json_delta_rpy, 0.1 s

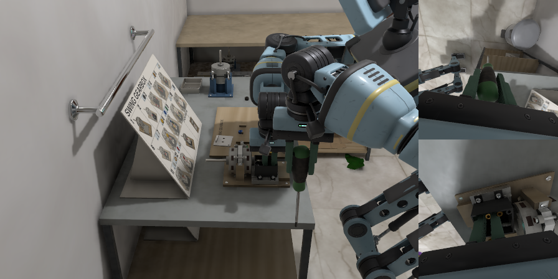R 465 64 44, -1 -16 -99, 100 -6 0, 10. L 441 349 236, -1 0 -100, 98 -19 -1, 32. Base. Camera 596 1053 721, 3 -86 -51, -100 -2 -3

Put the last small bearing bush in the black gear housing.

{"right": {"position": {"x": -0.5, "y": -1.2, "z": -0.1}, "rotation": {"roll": 2.5, "pitch": -0.1, "yaw": 0.0}, "grip": 0.00}, "left": {"grip": 0.00}}
